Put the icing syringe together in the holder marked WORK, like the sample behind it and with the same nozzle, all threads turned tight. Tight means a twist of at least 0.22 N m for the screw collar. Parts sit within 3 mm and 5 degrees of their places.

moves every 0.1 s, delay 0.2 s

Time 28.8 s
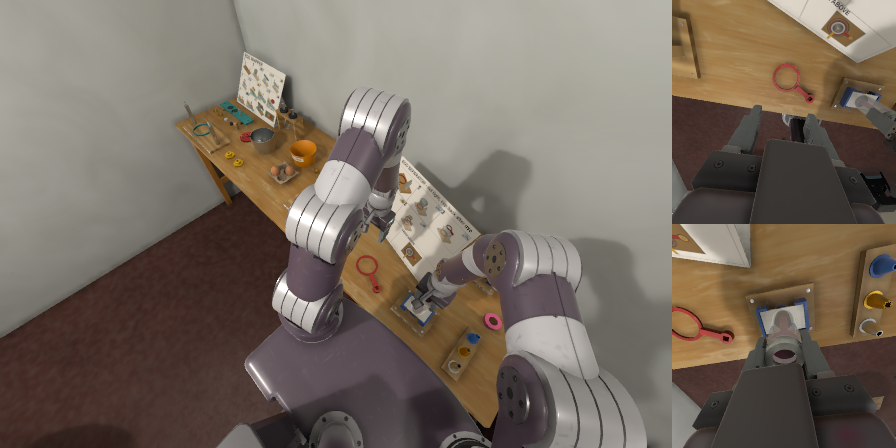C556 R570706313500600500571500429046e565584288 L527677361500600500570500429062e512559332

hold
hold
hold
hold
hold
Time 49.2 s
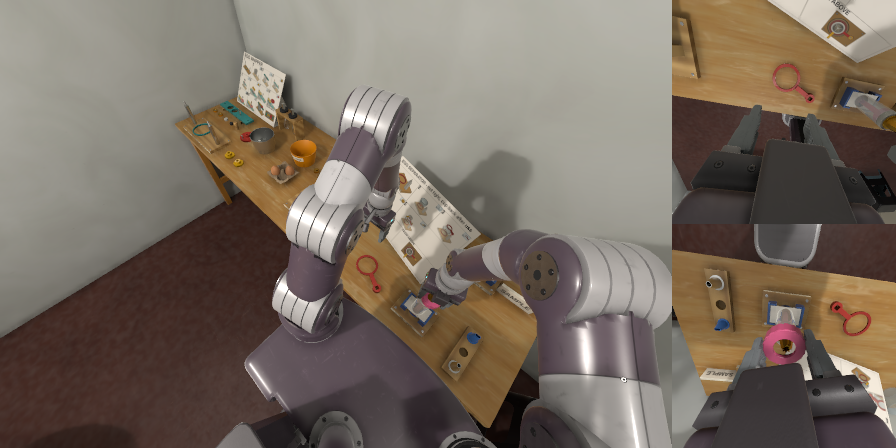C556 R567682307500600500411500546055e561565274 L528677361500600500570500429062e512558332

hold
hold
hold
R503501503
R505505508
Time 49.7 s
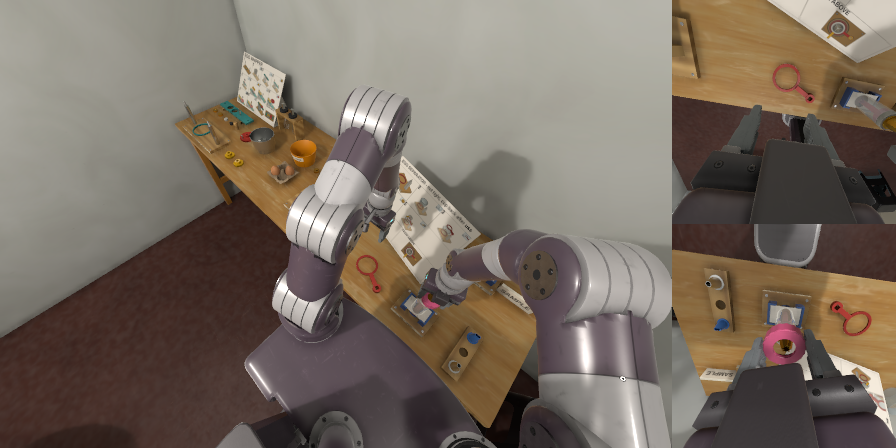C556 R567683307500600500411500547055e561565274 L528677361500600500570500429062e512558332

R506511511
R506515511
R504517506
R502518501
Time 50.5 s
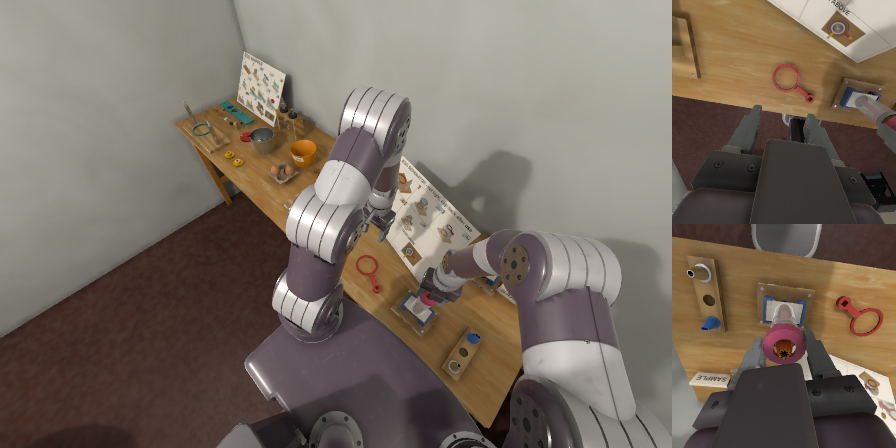C556 R569693312500600500412500547055e563574281 L527677361500600500570500429062e512558332

R500505499
hold
R500500498
R500500499
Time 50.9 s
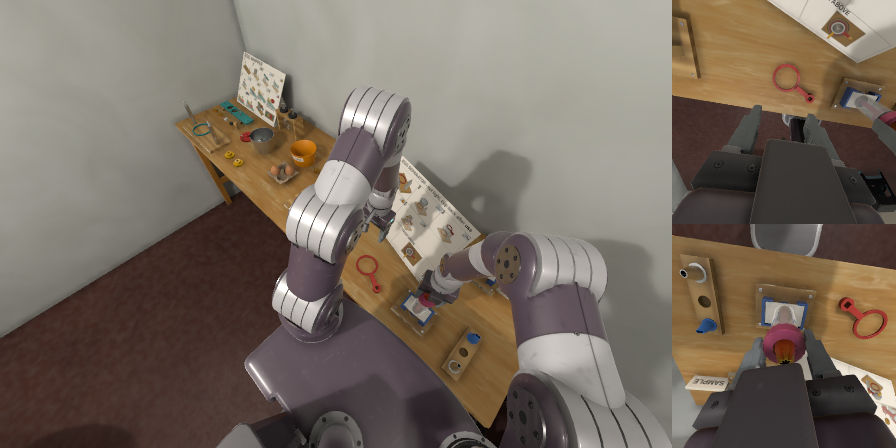C556 R569697312500600500411500547055e564577283 L527677361500600500570500429062e512558332

hold
hold
R500500499500525500500
R500500499500549500500
R500500498500560500500
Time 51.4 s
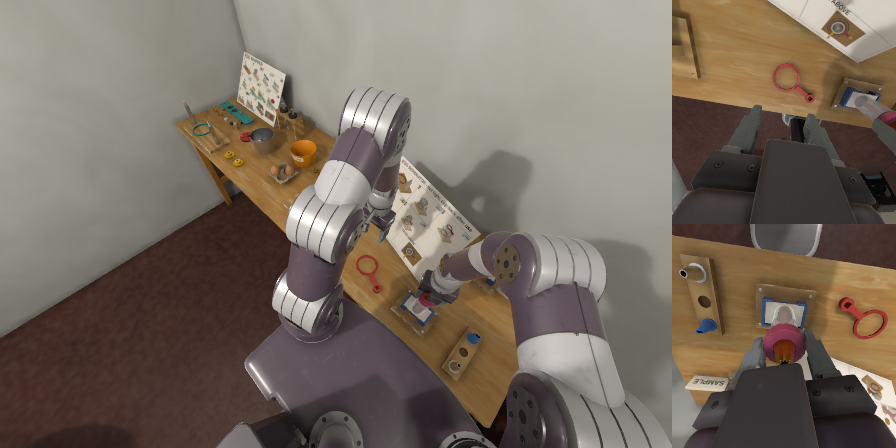C556 R570697313501600500413500550055e564578283 L528677361500600500570500429062e512558332

R500500498500560500500
R500500498500561500500
R499500499500561500500
R499500499500561500500
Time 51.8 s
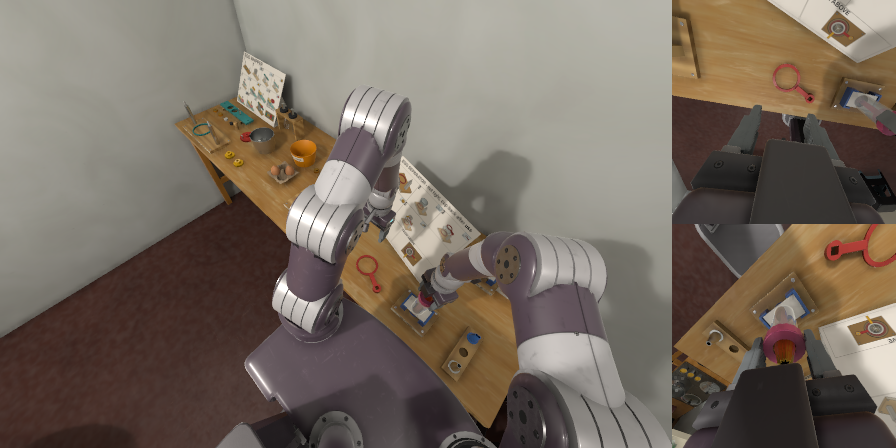C556 R570697313500600500481500598055e564578283 L528677361500600500570500429062e512558332

R500500499500561500500
R500501498500561500500
R500500498500560500500
R500500498499560500500
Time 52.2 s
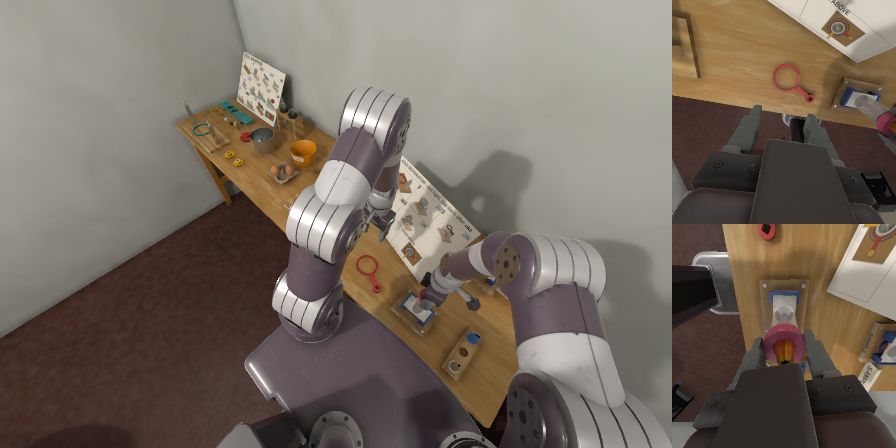C556 R569697313500600500564500576055e564578283 L527677361500600500570500429062e512558332

R500501499499561500500
R500500498500560500500
R500500498500561500500
R500500498500561500500
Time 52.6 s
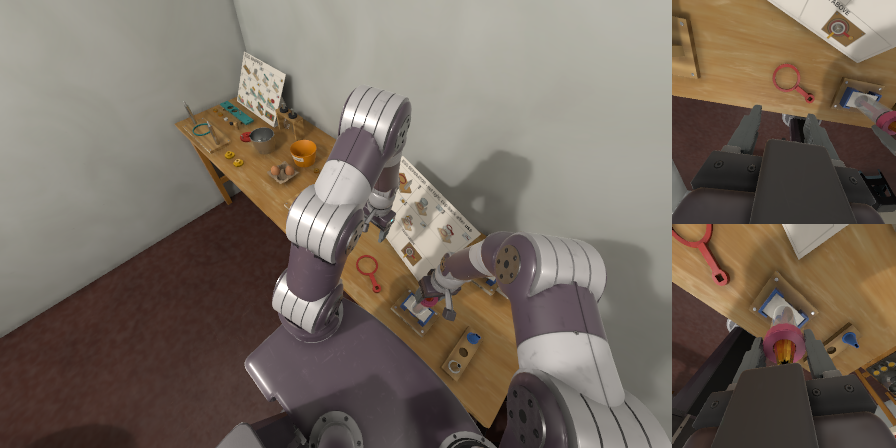C556 R570697313500600500600500498055e564578283 L527677361500600500570500429062e512558332

R500500498499561500500
R500500498499561500500
R500500498500560500500
R500500498500560500500
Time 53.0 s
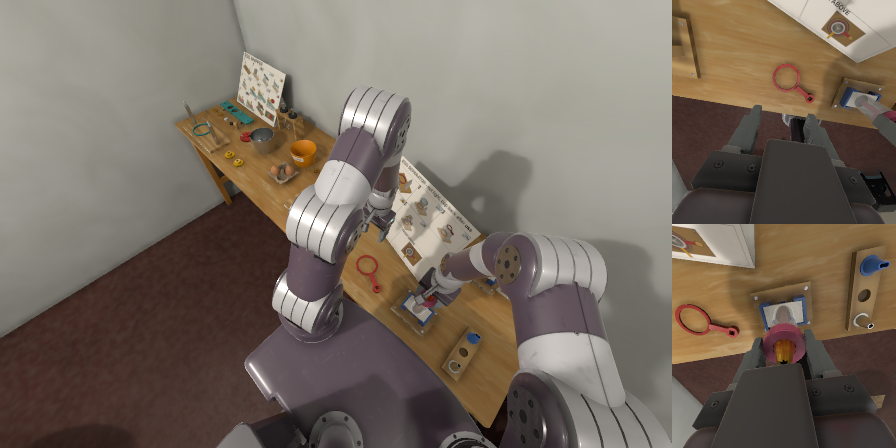C556 R570697313500600500562500421055e564578283 L527677361500600500570500429062e512558332

R500500498500560500500
R500500498500561500500
R499500498499561500500
R499500498499561500500
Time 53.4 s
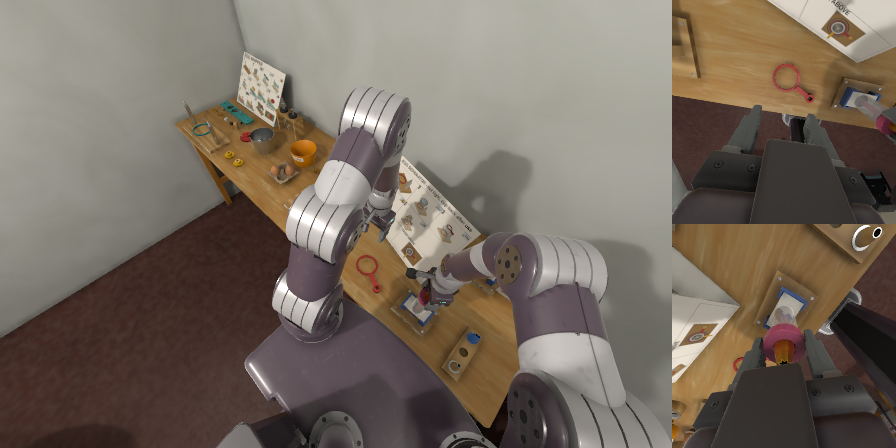C556 R570697313500600501479501402055e564578283 L527677361500600500570500429062e512558332

R499500498500561500500
R499500498500559500500
R499500498499554500500
R499500498499533501500
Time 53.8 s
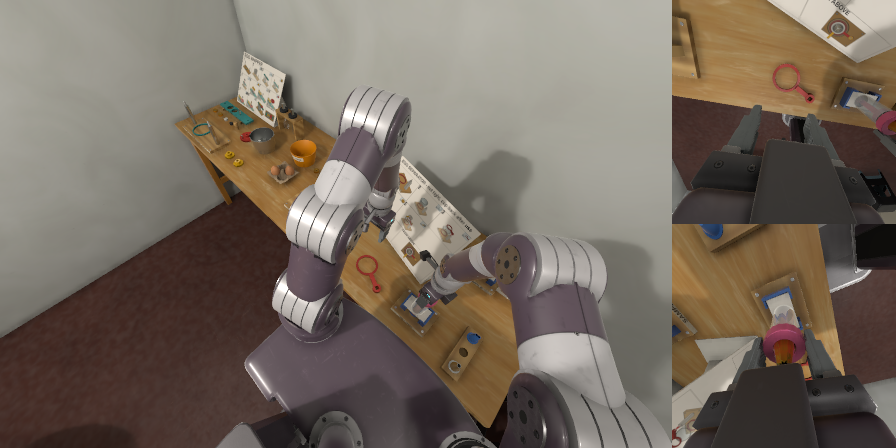C556 R570697313500600501411501454055e564578283 L527677361500600500570500429062e512558332

R500500498500512501500
hold
hold
R499500498500500500517
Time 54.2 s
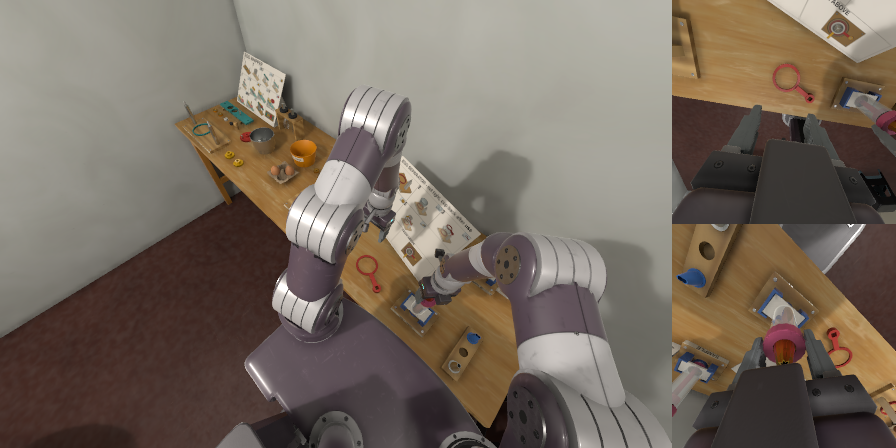C556 R570697313500600501400500493055e564578283 L527677361500600500570500429062e512558332

hold
R500500499
hold
R500499499500496500500
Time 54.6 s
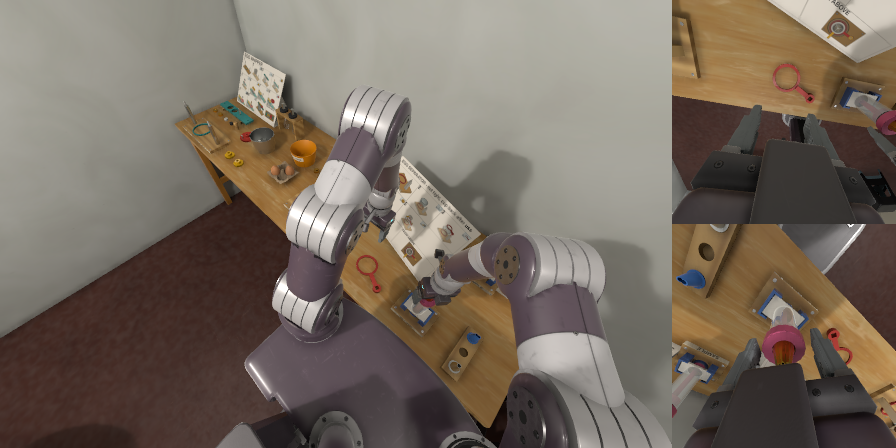C556 R569698312500600501400500493072e564578283 L527677361500600500570500429062e512558332

R500499499500475500500
R500499499500453501500
R500499499499442501500
R500499499500440500500
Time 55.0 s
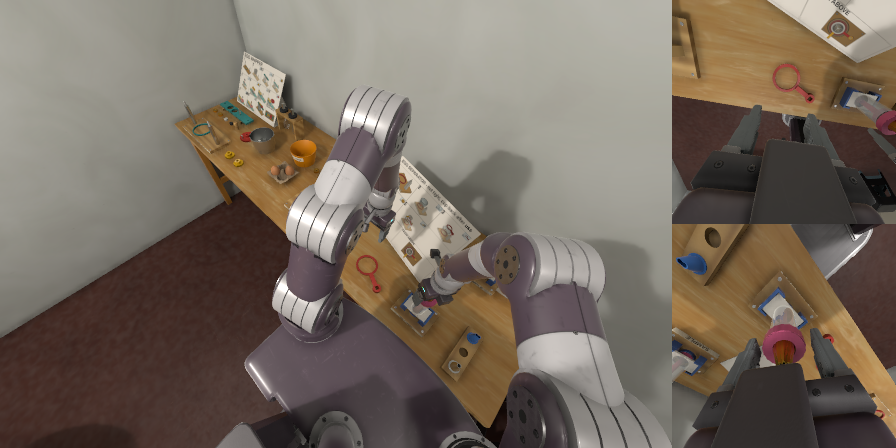C556 R570698312500600500405500469072e564578283 L527677361500600500570500429062e512558332

R500499499501439500500
R500499499500439500500
R500499499500440500500
R500499499500439501500
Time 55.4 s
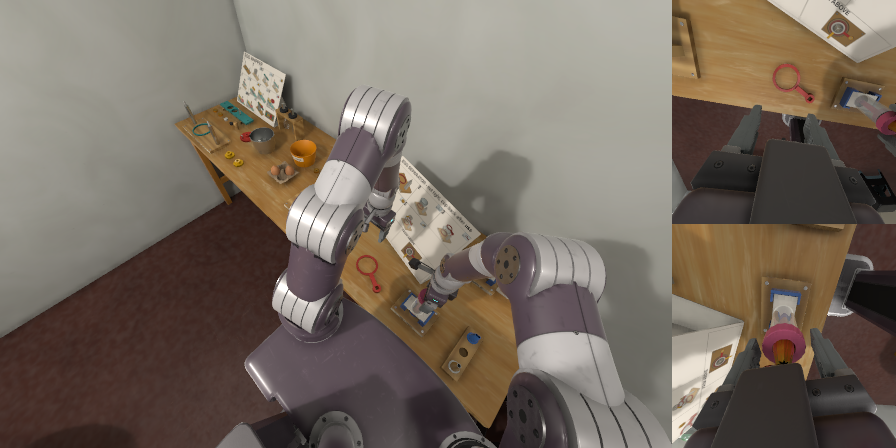C556 R570698313500600500462500407072e564578283 L527677361500600500570500429062e512558332

R500500499500440501500
R500500498500440500500
R500499498501440500500
R500499499500439500500
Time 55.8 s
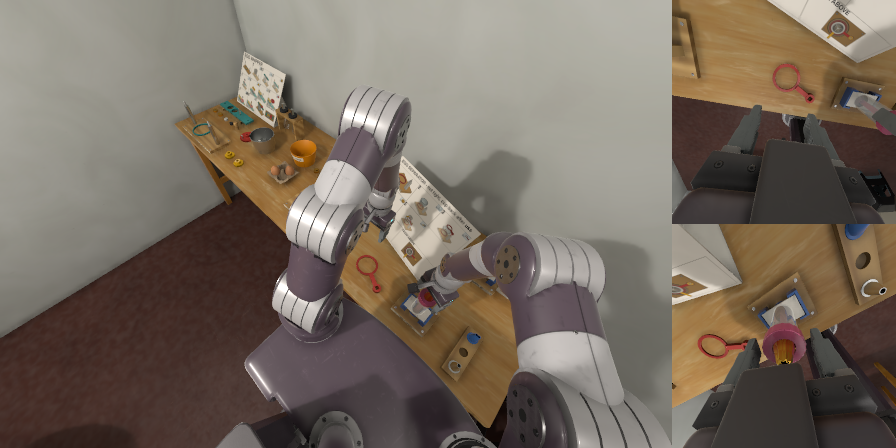C556 R570698313500600500548500413072e564578283 L527677361500600500570500429062e512558332

R500499499500439500500
R499499499500440500500
R500499499500439500500
R500500498500439500500
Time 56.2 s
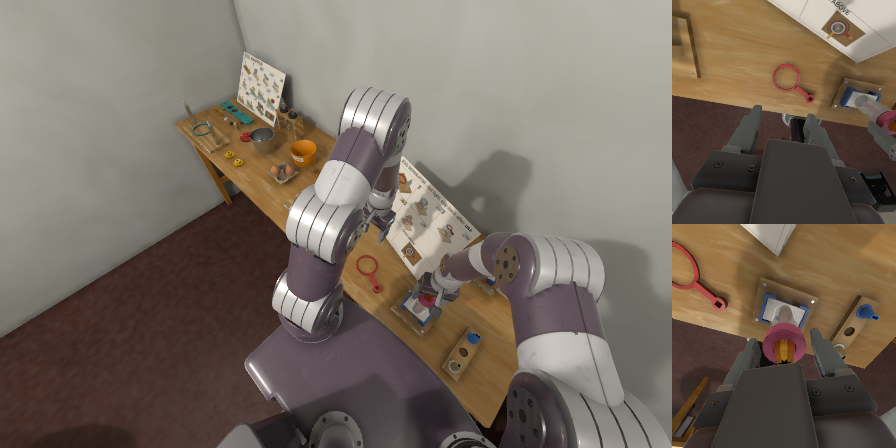C556 R570698313500600500598500482072e564578283 L527677361500600500570500429062e512558332

R500499498500440501500
R500499498500439501500
R500499499501439500500
R500500499501443500500
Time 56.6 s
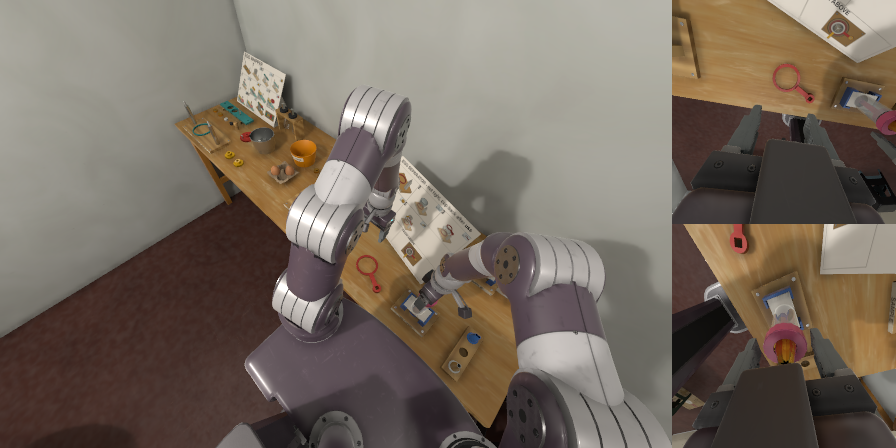C556 R569698312499600500576501565072e564578283 L527677361500600500570500429062e512558332

R500499499500458500500
R500499499500477500460
R500499499501490500460
R500499498500497500460
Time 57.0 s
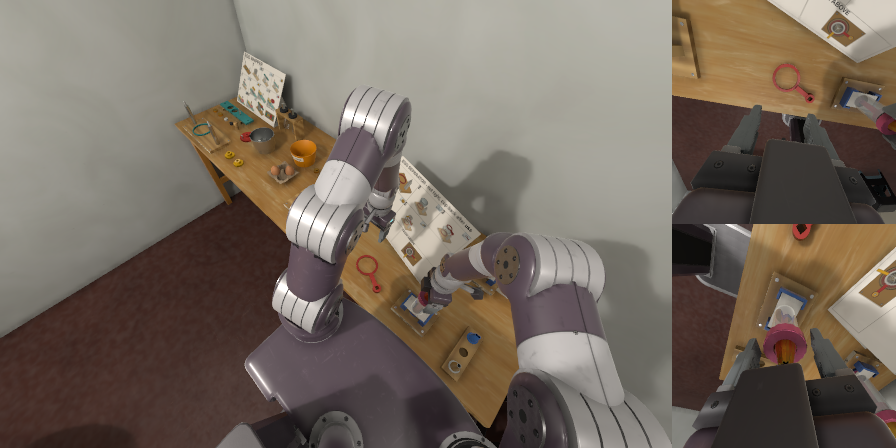C556 R570698313500600500515500599072e564578283 L527677361500600500570500429062e512558332

R500499498500500500490
R500499499500504500490
R500499499500523500490
R500499499500544500500
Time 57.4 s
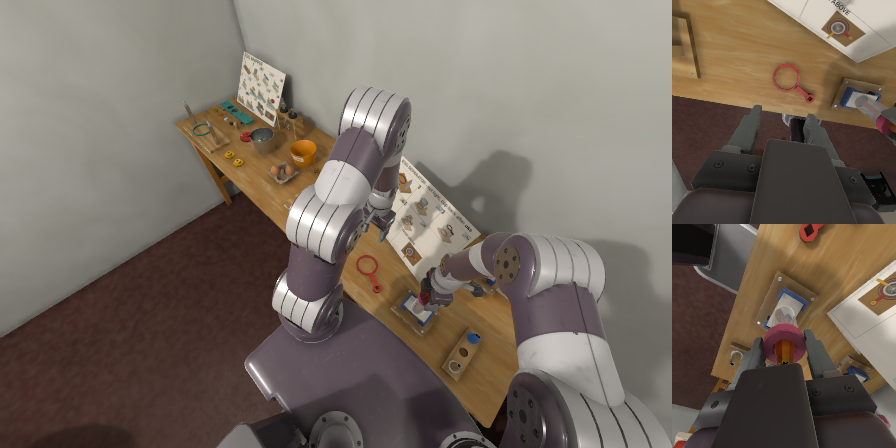C556 R569698313500600500511500599056e564578283 L527677361500600500570500429062e512558332

R500500498500555500500
R500500498500557500500
R500500498500556500500
R500500498500556500500
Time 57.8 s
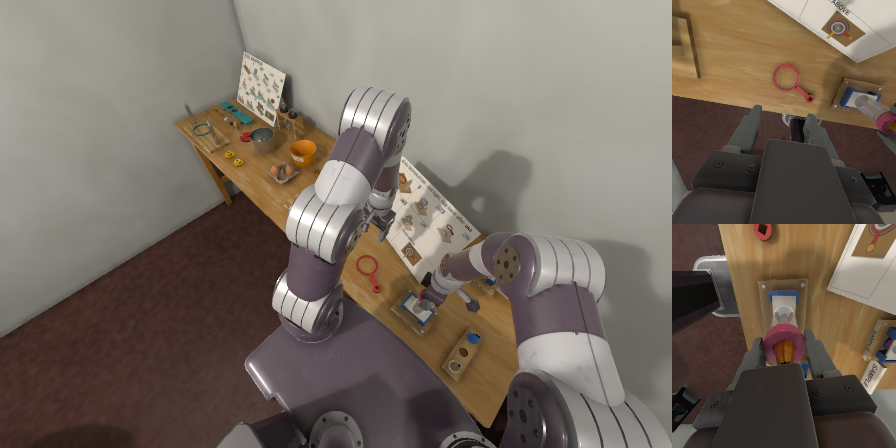C556 R570698313500600500567500574056e564578283 L527677361500600500570500429062e512558332

R499500498499557500500
R499500498499557500500
R499500498499557500500
R500500498500556500500
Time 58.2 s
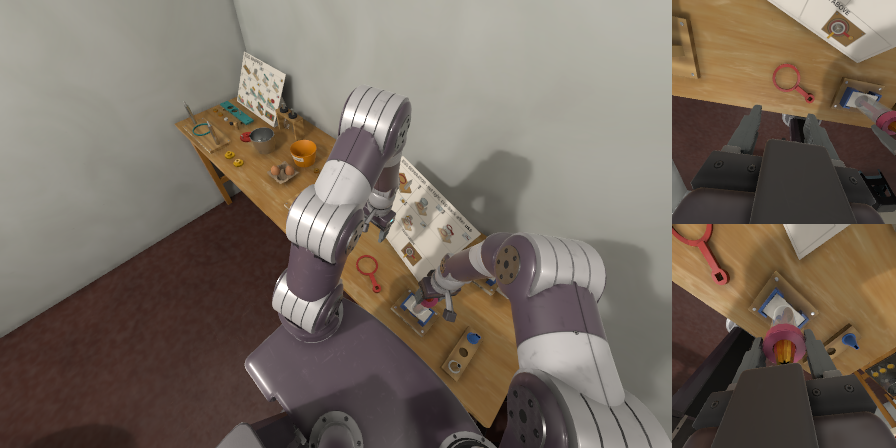C556 R570698313500600500600500500056e564578283 L527677361500600500570500429062e512558332

R500500499500556500500
R500500499500557500500
R500500498500556500500
R500500498500557500500
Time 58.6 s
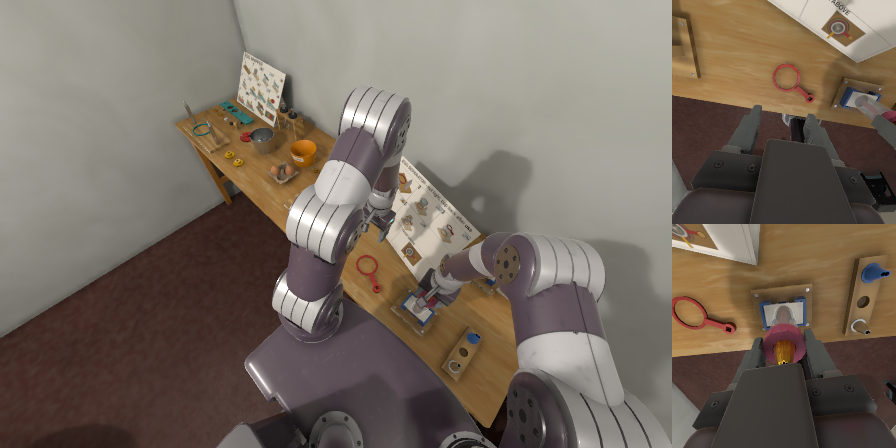C556 R570698313500600500568500427056e564578283 L527677361500600500570500429062e512558332

R499500498499556500500
R499500498499557500500
R499500498499556500500
R499500498499557500500
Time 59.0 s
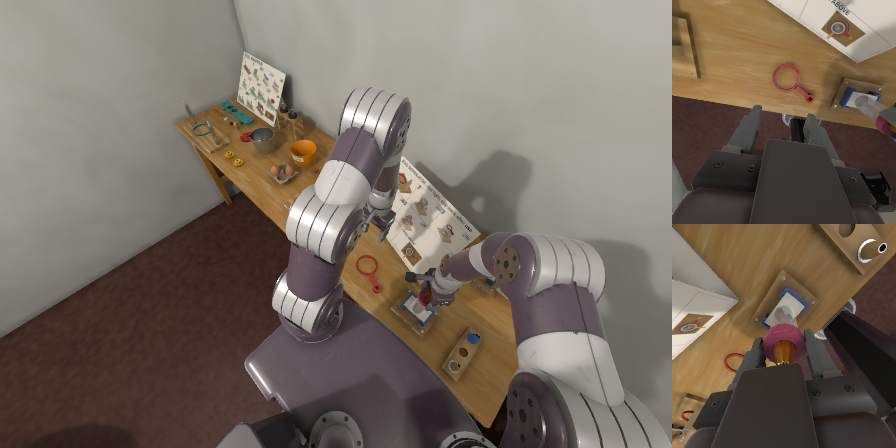C556 R570698313500600500492500400056e564578283 L527677361500600500570500429062e511558332

R499500498499556500500
R499500498500556500500
R499500498500557501500
R500500498499553501500
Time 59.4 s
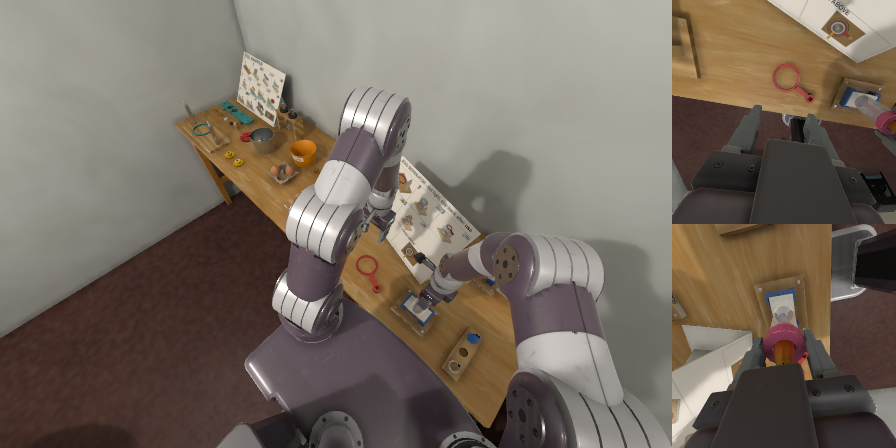C556 R570698313501600501421501438056e564578283 L527677361500600500570500429062e512558332

R500500498499534501500
hold
R499500498500502500500
hold
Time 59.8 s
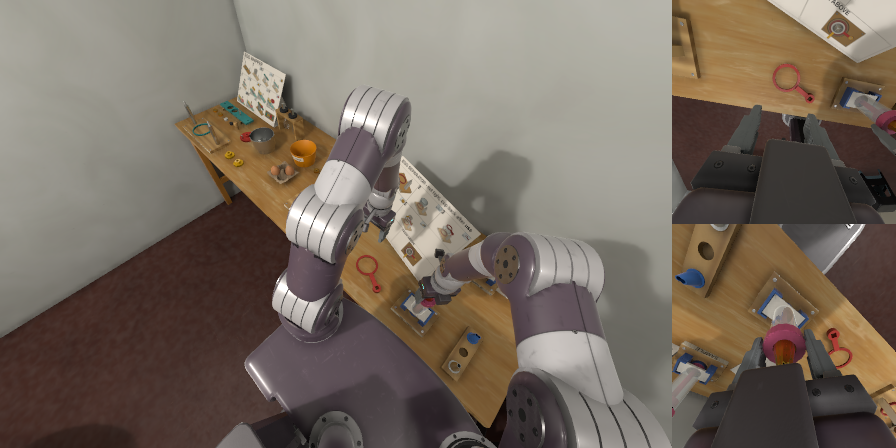C556 R570698313500600500400500494056e564578283 L527677361500600500570500429062e512558332

hold
R500499499500500501516
hold
hold
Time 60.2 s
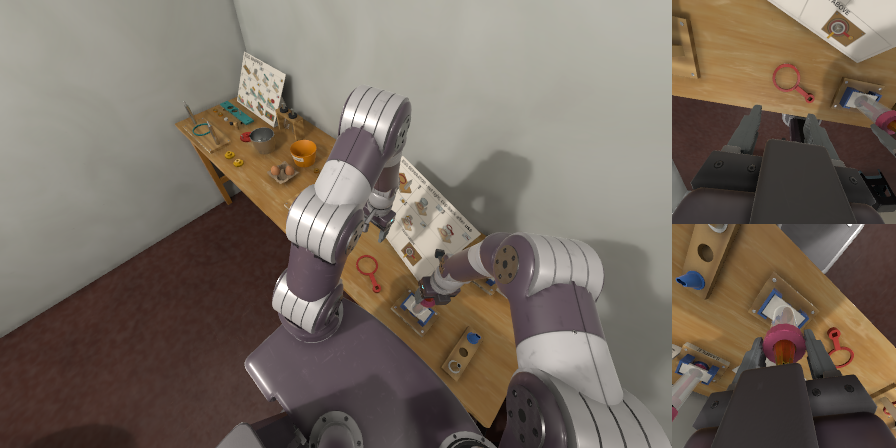C556 R570698313500600500400500495056e564578283 L527677361500600500570500429062e512558332

hold
R500499499500495500500
R500499499500475500500
R500500499500453500500
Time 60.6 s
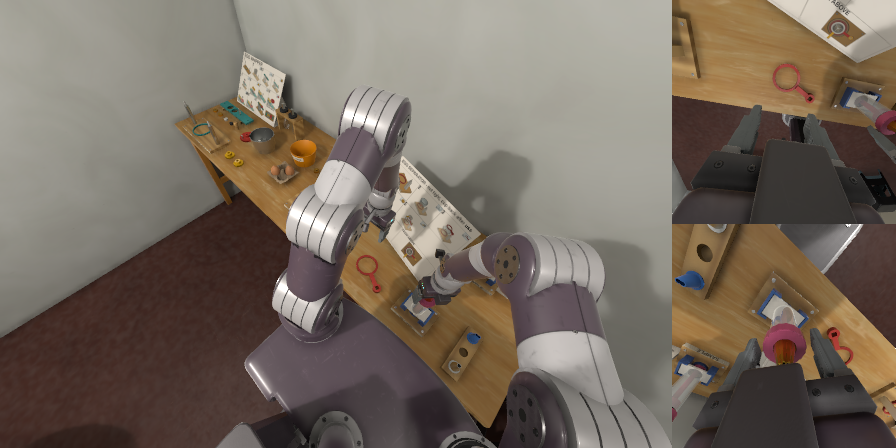C556 R570698313500600500400500494072e564578283 L527677361500600500570500429062e512558332

R500500499500442500500
R500499499500440500500
R500499499501439500500
R500499498501439501500
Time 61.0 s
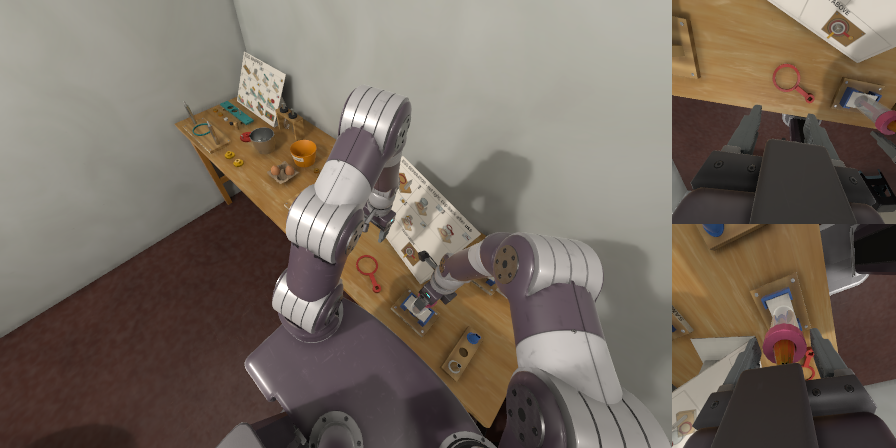C556 R570698313500600500426500433072e564579284 L527677361500600500570500429062e512558332

R500499498500439501500
R500499498500440500500
R500499499500439500500
R500499499500439500500
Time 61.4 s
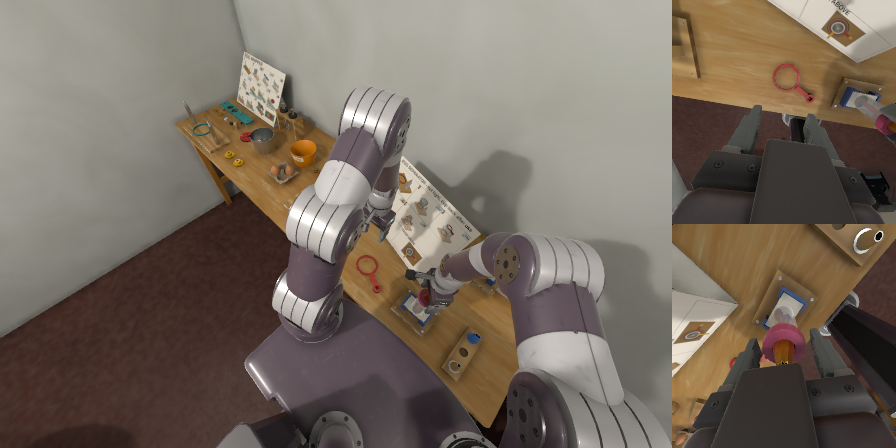C556 R570698313500600500505500400072e564578283 L527677361500600500570500429062e512558332

R500500499500439500500
R500500499500439500500
R500499499500439500500
R500499499500439501500
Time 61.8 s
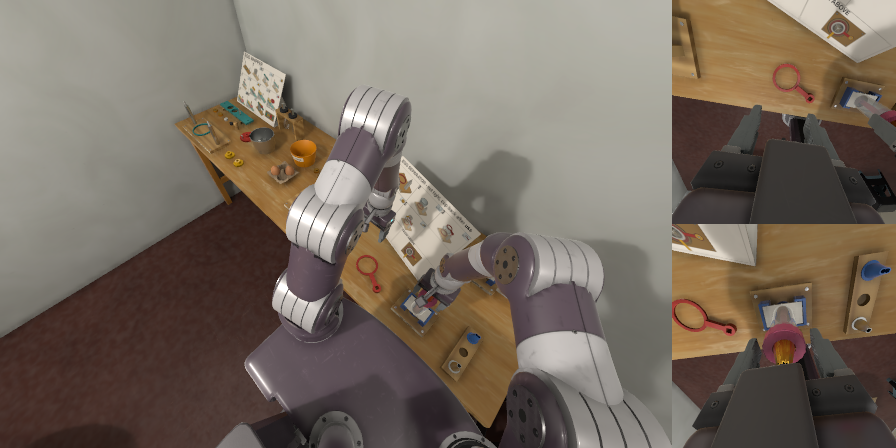C556 R570698313500600500581500441072e564579283 L527677361500600500570500429062e512558332

R500499498500440501500
R500499498501440500500
R500499499501439500500
R500499499500440500500
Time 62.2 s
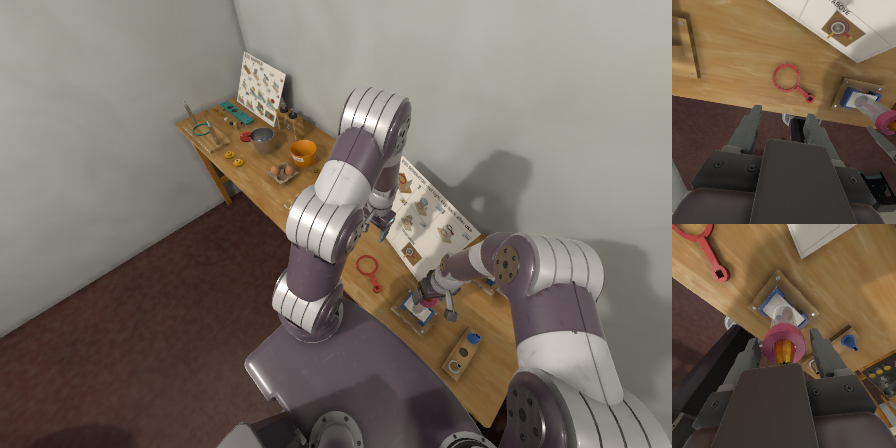C556 R570698313499600500597501525072e564579283 L527677361500600500570500429062e512558332

R500499499500439500500
R500499499500442500500
R500500498500458500500
R500500498501477500460
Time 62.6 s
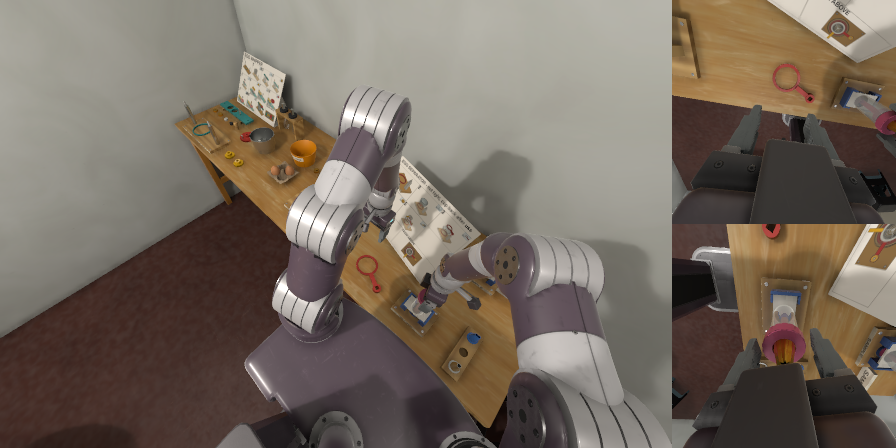C556 R570698313500600500541500591072e564579283 L527677361500600500570500429062e512558332

R500499498501491500460
R500499499500498500460
R500499499500500500490
R499499499500504500490
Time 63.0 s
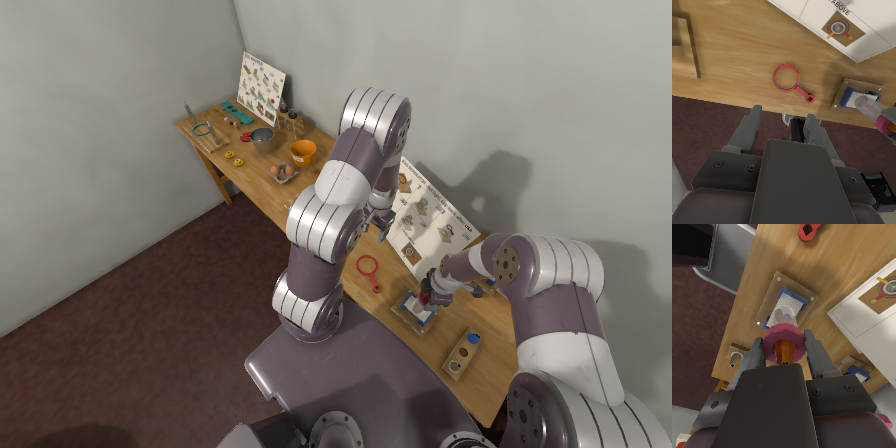C556 R570698313500600500511500599055e564579283 L527677361500600500570500429062e512558332

R499499499500523500490
R500499498500544500500
R500499498500554500500
R500499498500556500500
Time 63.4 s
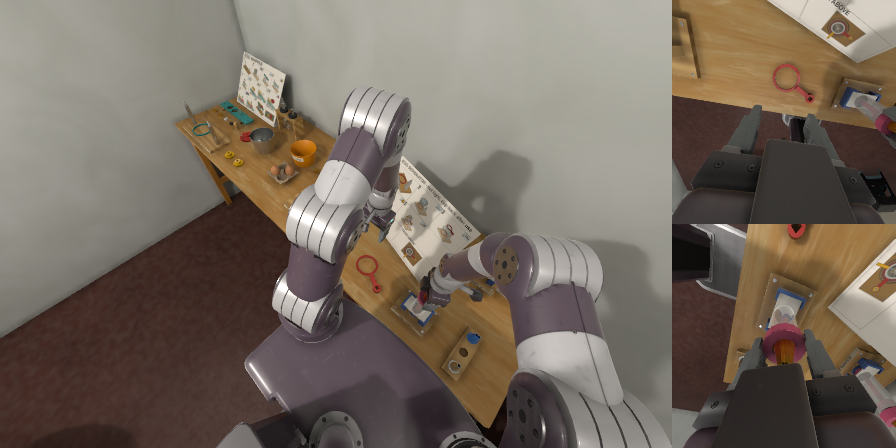C556 R569698313500600500533500594055e564579283 L527677361500600500570500429062e512558332

R500499499500556500500
R500499499500557500500
R500499498500556500500
R500499498500556500500
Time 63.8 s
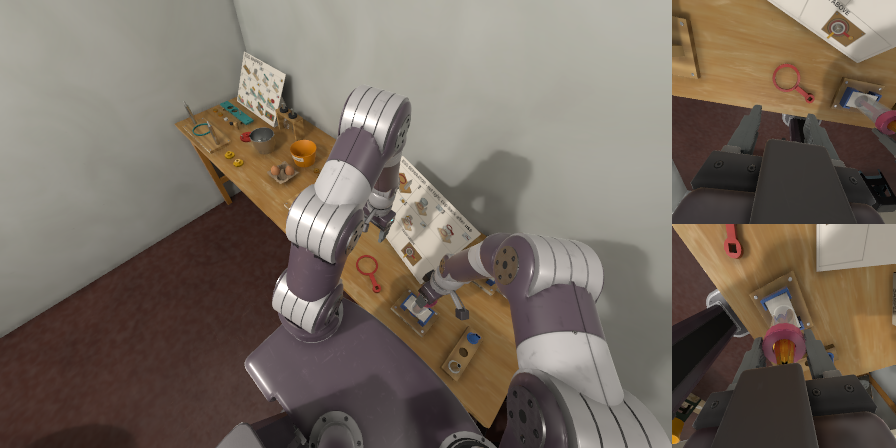C556 R570698313500600500591500540055e564579283 L527677361500600500570500429062e512558332

R500499498500557500500
R499499499500557500500
R499499499500556500500
R500499498500556501500
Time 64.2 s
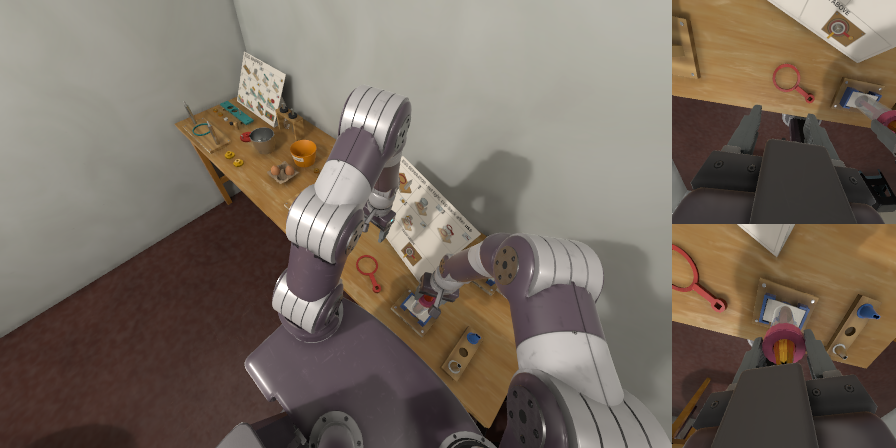C556 R570698313500600500592500460055e564579283 L527677361500600500570500429062e512558332

R500499498500556501500
R500499498500557500500
R500499499500557500500
R500499498500556500500
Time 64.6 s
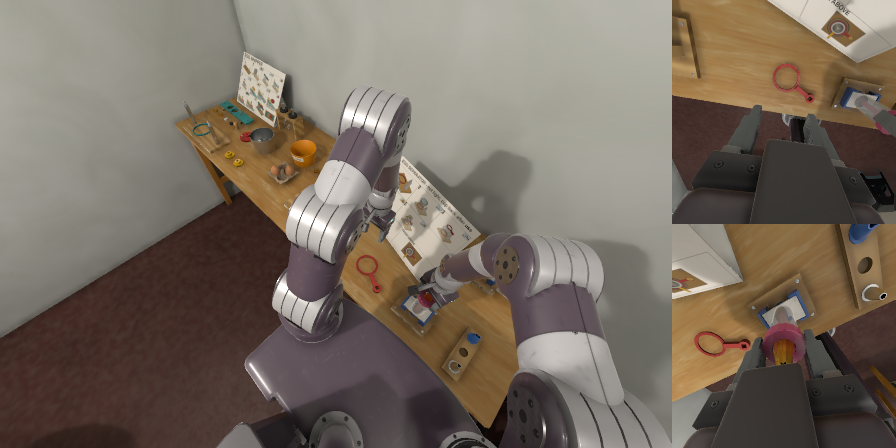C556 R570698313500600500533500406055e564579283 L527677361500600500570500429062e512558332

R500499498500556500500
R499499498500557500500
R499499499500556500500
R500499499500556500500
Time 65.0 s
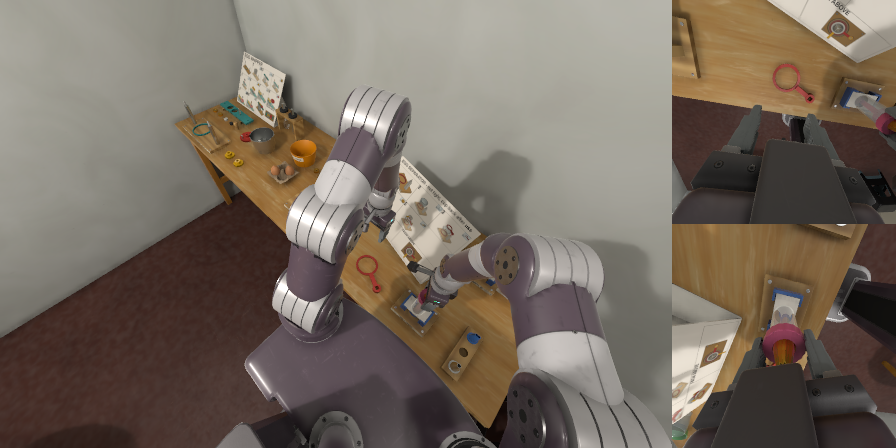C556 R570698313500600500453500412055e564579283 L527677361500600500570500429062e512558332

R500499499500556500500
R500499498500553500500
R499499498500533500500
R499499498500513500500
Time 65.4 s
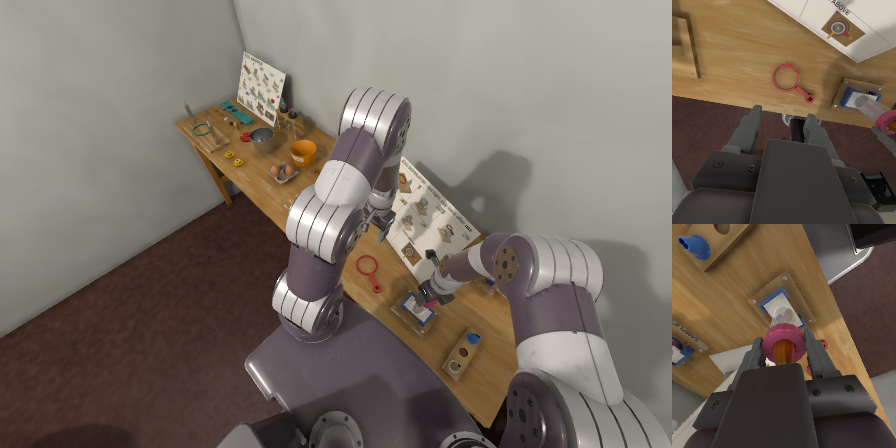C556 R570698313500600500404500474055e564579283 L527677361500600500570500429062e512558332

hold
R500499499
R500499499500499501517
hold
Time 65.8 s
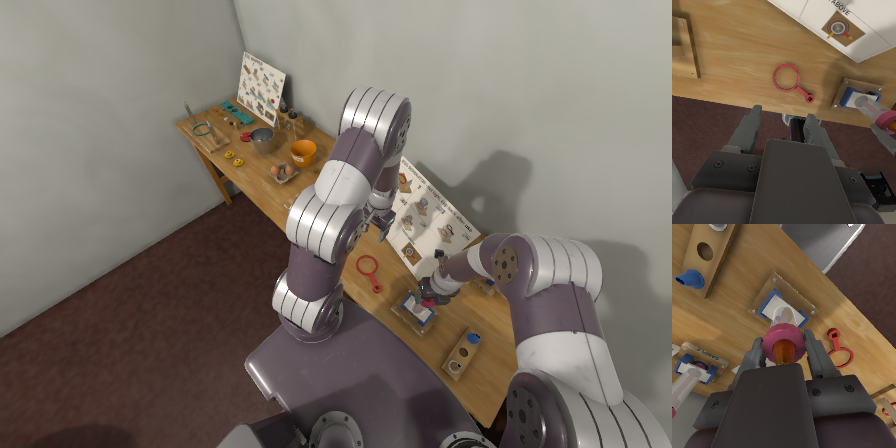C556 R569698313500600501400500494055e564579283 L527677361500600500570500429062e512558332

R500499498500500500500
hold
R500499499500496500500
R500499499500475500500
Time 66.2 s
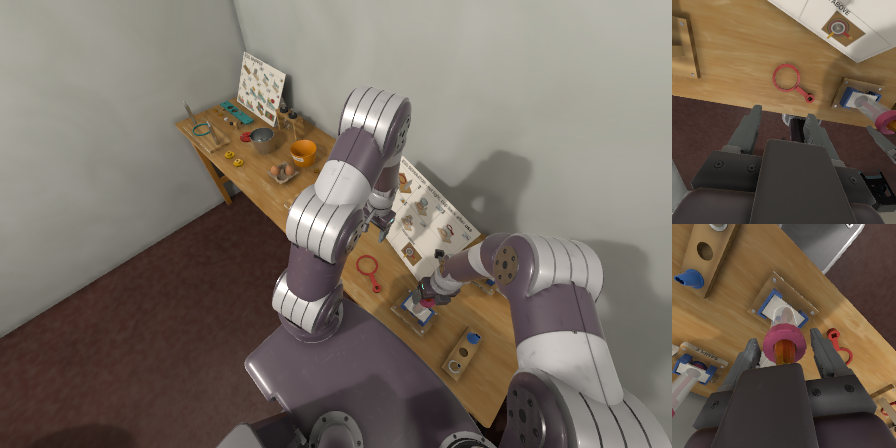C556 R570698313500600500400500493072e564579283 L527677361500600500570500429062e512558332

R500499499500453500500
R500499499500442500500
R500499499500440500500
R500500498500439501500
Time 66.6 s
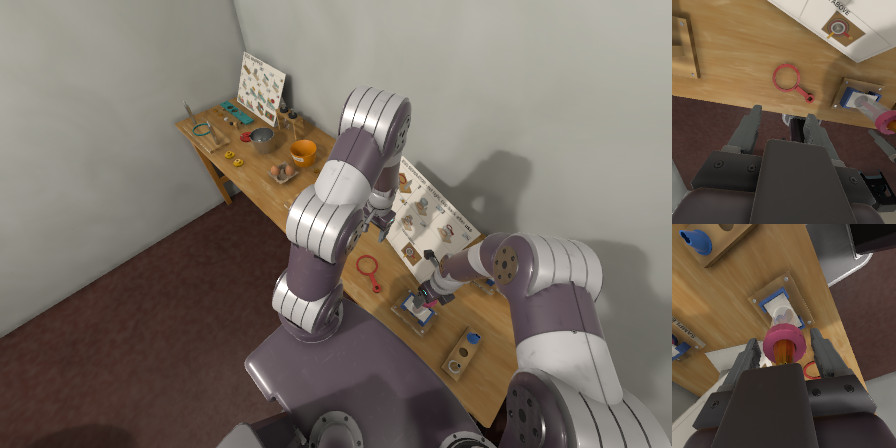C556 R570698313500600500413500450072e564579283 L527677361500600500570500429062e512558332

R500500498500439501500
R500499499500439500500
R500499499501439500500
R500499499500439500500
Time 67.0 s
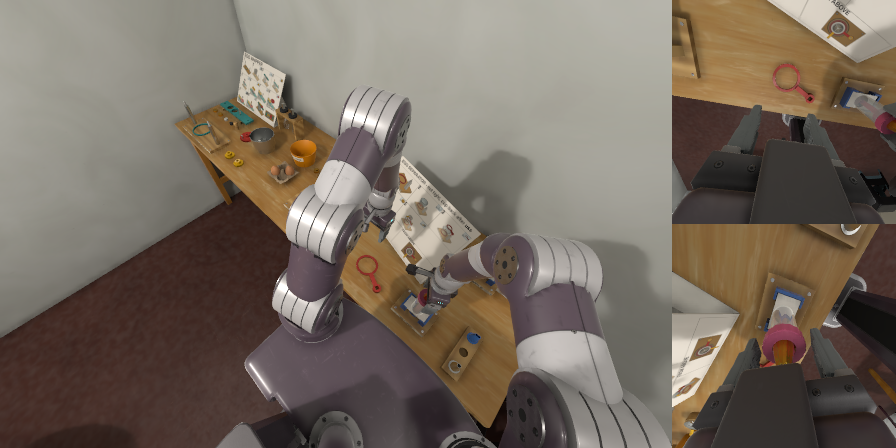C556 R570698313500600500484500401072e564579283 L527677361500600500570500429062e512558332

R500499498500439500500
R500499499500439501500
R500499499500440501500
R500499499500440500500
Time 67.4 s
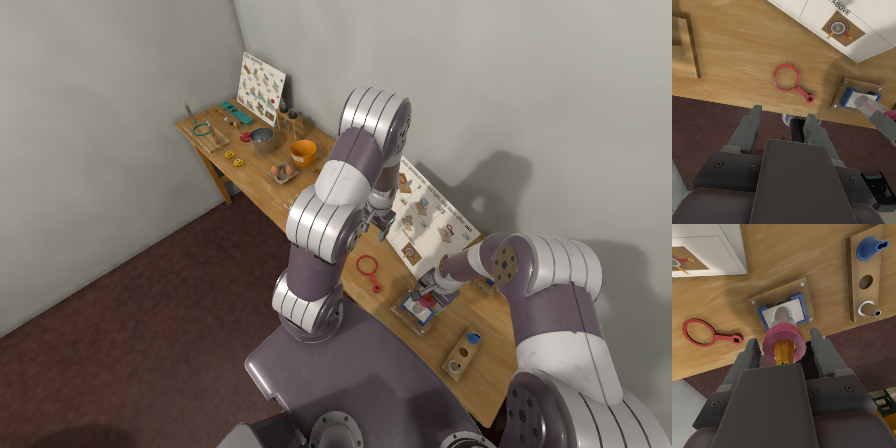C556 R570698313500600500567500426072e564579283 L527677361500600500570500429062e512558332

R500499498500439500500
R500499498500439500500
R500500499501439500500
R500500499501439500500
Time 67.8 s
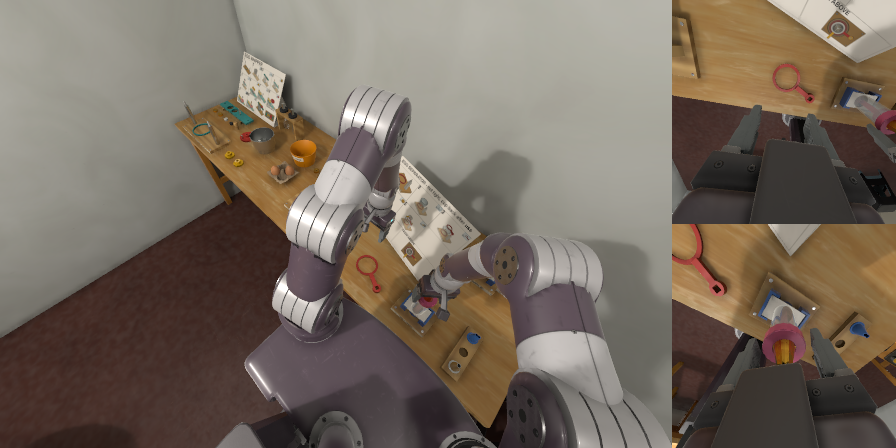C556 R570698313500600500600500505072e564579283 L527677361500600500570500429062e512558332

R500499499500439500500
R500499498500440500500
R500499498500440500500
R500499499500439500500
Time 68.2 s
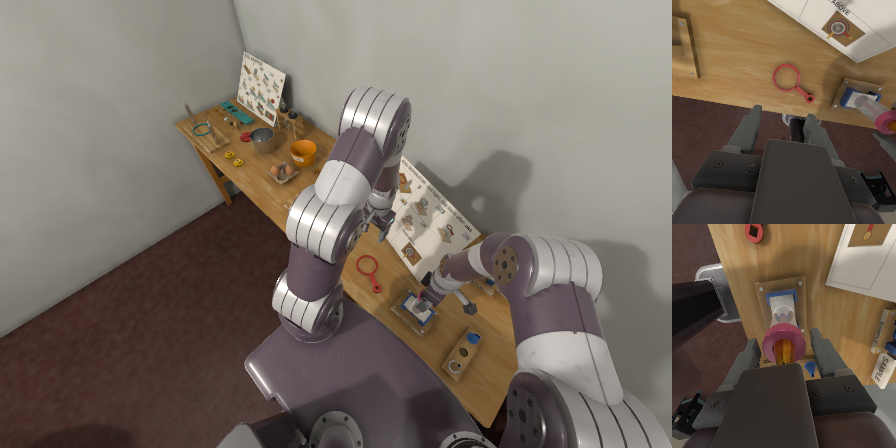C556 R570698313500600500559500581072e564579283 L527677361500600500570500429062e512558332

R500499499500442500500
R500499499500459500500
R500499499500476500460
R500499499501490500460
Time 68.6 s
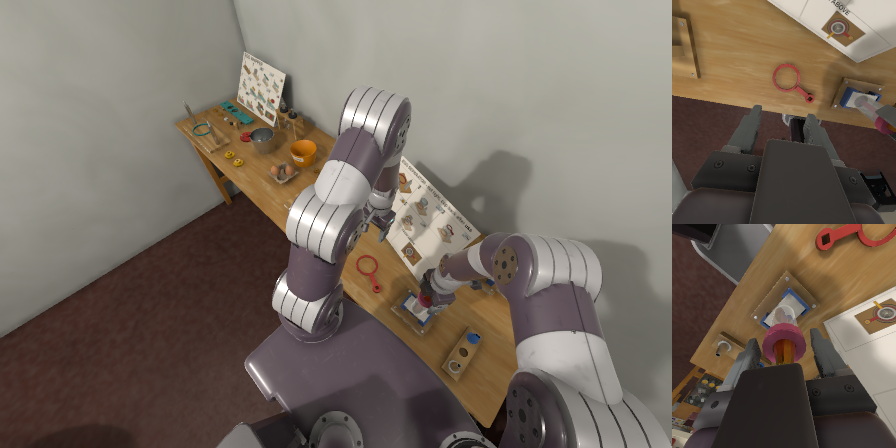C556 R570698313500600500480500598072e564579283 L527677361500600500570500429062e512558332

R500500498501497500460
R500500498500500500490
R500500499500504500490
R500500499500523500490
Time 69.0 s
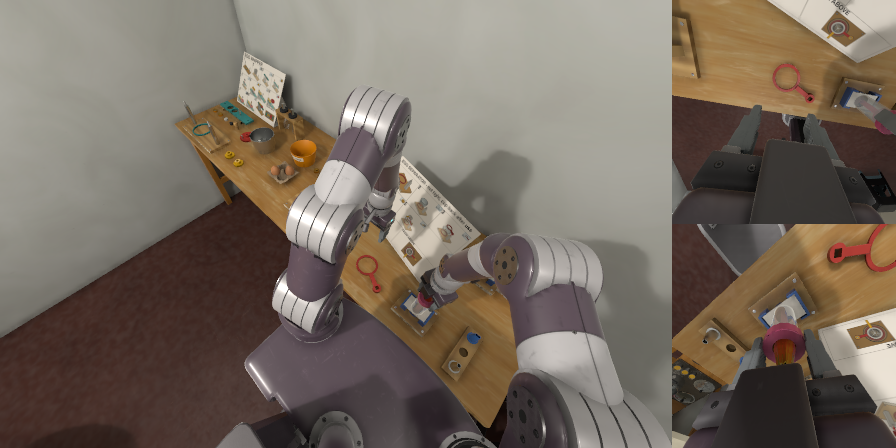C556 R570698313500600500466500594055e564579283 L527677361500600500570500429062e512558332

R500500499500544500500
R500500499501554500500
R500500499501555500500
R500500499500555500500
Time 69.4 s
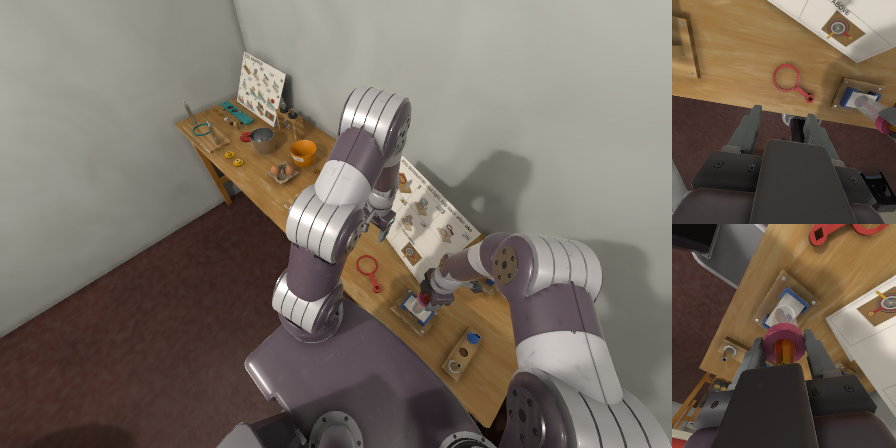C556 R570698313500600500508500600055e564579283 L527677361500600500570500429062e512558332

R500500499500556500500
R500500499500555500500
R500500499500556499500
R500500499500556499500
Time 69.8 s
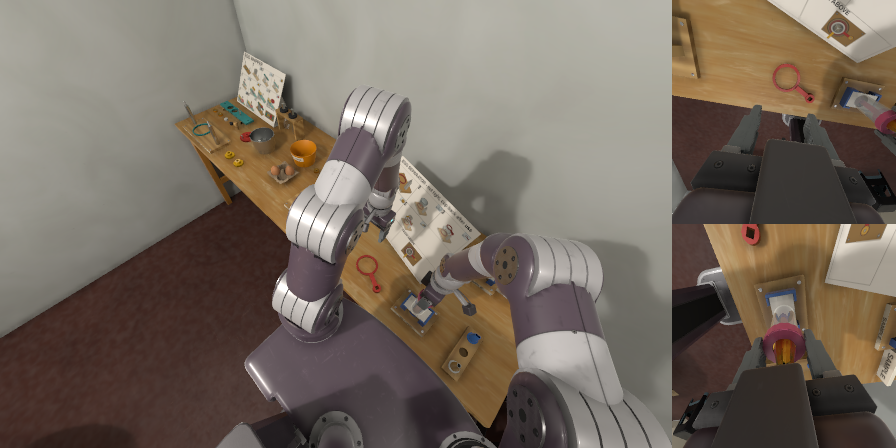C556 R570698313499600500578500563055e564579283 L528677361500600500570500429062e512558332

R500500498500555500500
R500500498500555500500
R500500498500556500500
R500500499499556499500
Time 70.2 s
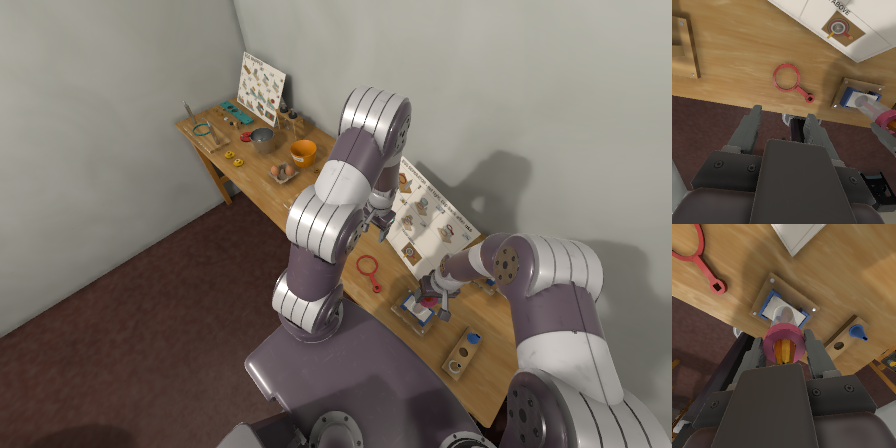C556 R570698313499600500599501487055e564579283 L528677361500600500570500429062e512558332

R500500499499555500500
R500500498500556500500
R500500498500556500500
R500500498499555500500
